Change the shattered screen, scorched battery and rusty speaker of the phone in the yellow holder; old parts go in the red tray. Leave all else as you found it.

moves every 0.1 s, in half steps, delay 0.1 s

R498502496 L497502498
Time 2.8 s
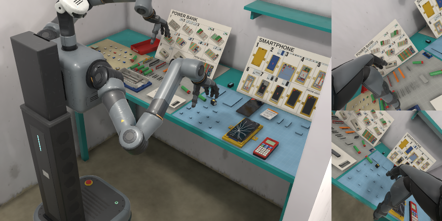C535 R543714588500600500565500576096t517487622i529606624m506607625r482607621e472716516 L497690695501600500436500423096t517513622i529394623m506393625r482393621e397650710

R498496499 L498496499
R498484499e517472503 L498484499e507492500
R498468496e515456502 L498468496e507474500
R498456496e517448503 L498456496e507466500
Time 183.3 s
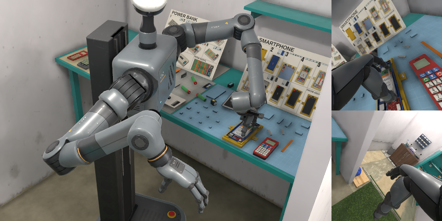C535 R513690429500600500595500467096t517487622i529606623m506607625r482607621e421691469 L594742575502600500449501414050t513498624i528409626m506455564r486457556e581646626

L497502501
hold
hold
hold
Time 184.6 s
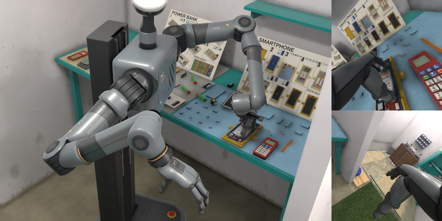C535 R513690429500600500595500467096t517487622i529606623m506607625r482607621e421691469 L594744575500600501449501414050t513499624i528409626m506455564r486457556e581648625

L497506501t501508499i501491500m500501511r500502510
Lt500519500i502481501
Lt499528500i502478501m500501508
Lt499527499i501486500m500500503
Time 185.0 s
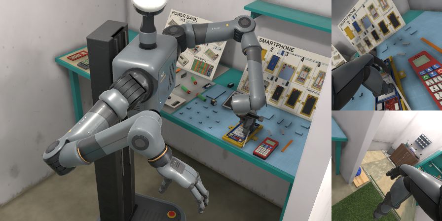C535 R513690429500600500595500467096t517487622i529606623m506607625r482607621e421691469 L594745575501600501450501414024t518480623i526423625m506456572r487460564e581648625

Lt500522498
L499500502t500504500i500497500
Lt500496501
Lt500494501
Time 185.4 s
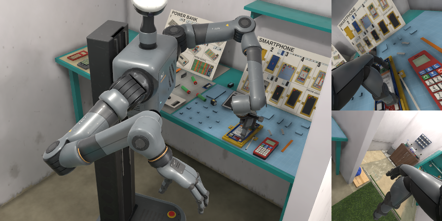C535 R513690429500600500595500467096t517487622i529606623m506607625r482607621e421691469 L594745575500600501449501414056t517505623i528409625m506456575r487459566e581648625

L497494498
L500480493502498504500
L503470483508494510500t500504500i500495500
L510480468518490517500t500505500
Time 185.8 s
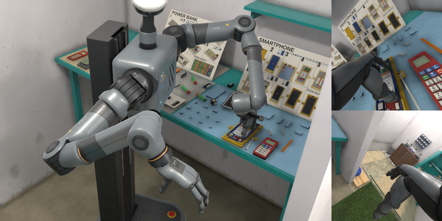C535 R513690429500600500595500467096t517487622i529606623m506607625r482607621e421691469 L594743574499600502450501413051t517499624i528408625m506456575r487459566e581647625

L513494454525486524500
L515502448527486528500i500499500e499540401
L511506451524486526500e489528398
L507514465518490517500e484524409
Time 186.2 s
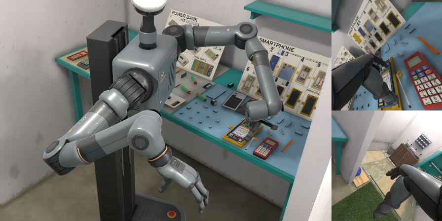C535 R513690429500600500594500467096t517487622i529606623m506607625r482607621e421691469 L597740566482597517457508410058t517504624i528403625m506456575r487459566e582651611

L503518479510494511500e486528433
L500514493504496505500e491524460
hold
L499500502
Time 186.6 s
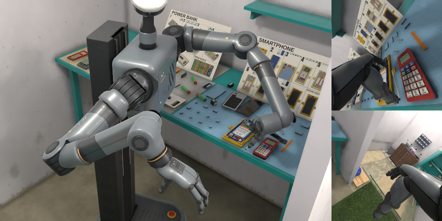C535 R513690429500600500594500467096t517487622i529606623m506607625r482607621e421692469 L598743560471592525462512408058t517505624i528403625m506456575r487459566e579654598

hold
hold
hold
hold
hold
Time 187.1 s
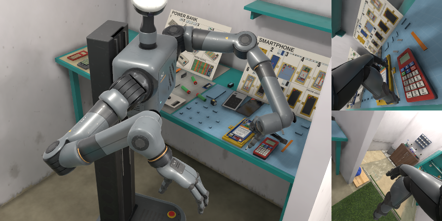C535 R513690429500600500595500467096t517487622i529606623m506607625r482607621e421691469 L598743560471593524462512408058t517505624i528403625m506456575r487459566e579654598

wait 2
L491506507493504489500
L487510511486506477500
L484510511483508474500
L484512511485506475500
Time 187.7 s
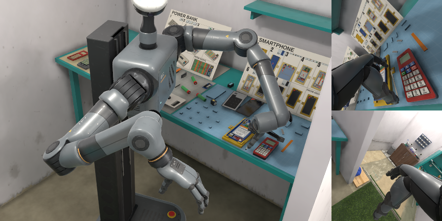C535 R514690429500600500595500467096t517487622i529606623m506607625r482607621e421691469 L597744561479596520461511409058t517505624i528403625m506456575r487459566e580652601

L489512507489504484500
L493512503
L497512501
L496512502
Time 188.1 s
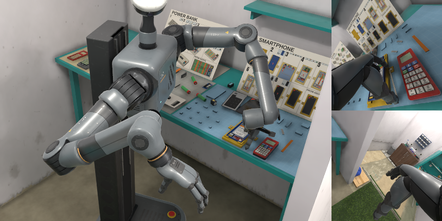C535 R513690429500600500595500467096t517487622i529606623m506607625r482607621e421691469 L596746562492599513459508409058t517505624i528403625m506456575r487459566e580649604

L496508502
L496506502
hold
hold
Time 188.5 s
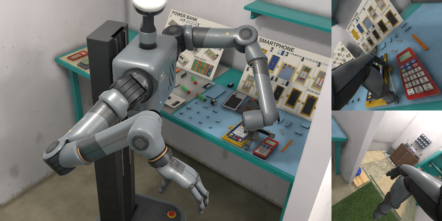C535 R513690429500600500595500467096t517487622i529606623m506607625r482607621e421691469 L596748562492599513459509409059t517505624i528403625m506456575r487459566e580650604

hold
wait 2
L496500502
L496496502
L500496500498502499500
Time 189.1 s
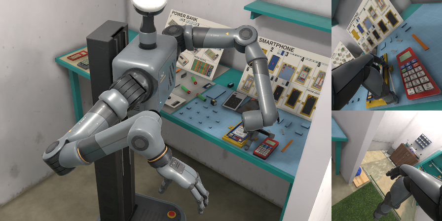C535 R513690429500600500594500467096t517487622i529606623m506607625r482607621e421691469 L596748562492599513458509409059t517505624i528403625m506456575r487459566e580650604

L501496498497504498500
L498498499498504499500
L497500501
L496504502
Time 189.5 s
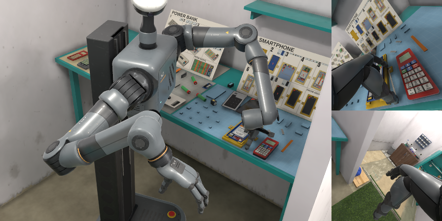C535 R513690429500600500595500467096t517487622i529606623m506607625r482607621e421691469 L596747562493599512456508410058t517505624i528403625m506456575r487459566e580649604

L496508502
L496508502
L497506501
L497504501
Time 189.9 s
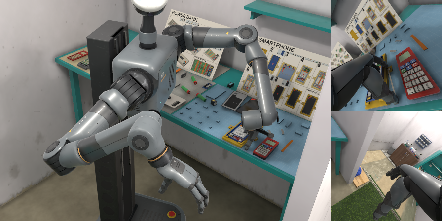C535 R513690429500600500595500467096t517487622i529606623m506607625r482607621e421691469 L596748562493599512457508410058t517505624i528403625m506456575r487459566e580650604

hold
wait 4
L499504502498500499500t500497500i500502500
Lt500498500i500501500
L496502502500500500500t501493501i500506501m500500498r500500499
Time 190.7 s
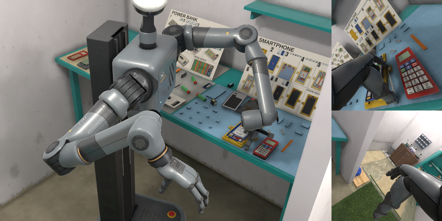C535 R513690429500600500594500467096t517487622i529606623m506607625r482607621e421691469 L596748562493599511457507410057t516504623i528404625m506456575r487459566e581650605

Lt501488501i499511501m500500497r500500497
Lt501486501i499512501m500500497
Li499510500m500500497r500500497
Lm500500497r500500497
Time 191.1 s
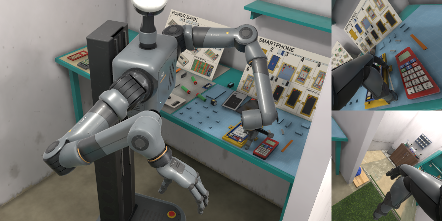C535 R513690429500600500594500467096t517487622i529606623m506607625r482607621e421691469 L596748562493599511456507410050t517499624i528408626m506456572r487459564e581650605

Li499509501m500500497
Lt500492501i499507501m500500497r500500497
Lt501494501i500506501m500500497
Lt501492501i500507500m500500497r500499497
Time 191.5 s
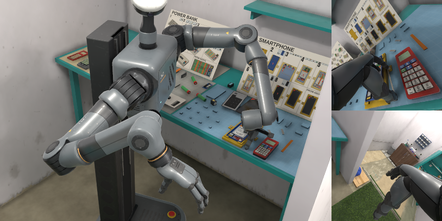C535 R513690429500600500594500467096t517487622i529606623m506607625r482607621e421691469 L596748562493599511457507410050t516499624i528408626m506456569r487459561e581650605

Lt501491501i500509501m500500497
Lt501490501m500500497r500499498
Lm500499498r500499499
L499502502r500499499
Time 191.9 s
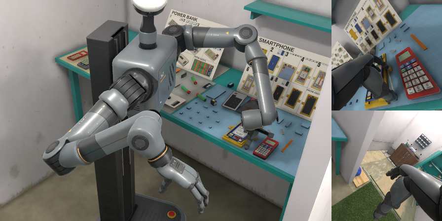C535 R513690429500600500595500467096t517487622i529606623m506607625r482607621e421691469 L596748562493599511457507410050t516499624i528408626m506456565r487458558e581650605

L499500502
hold
L497498501
L497496501
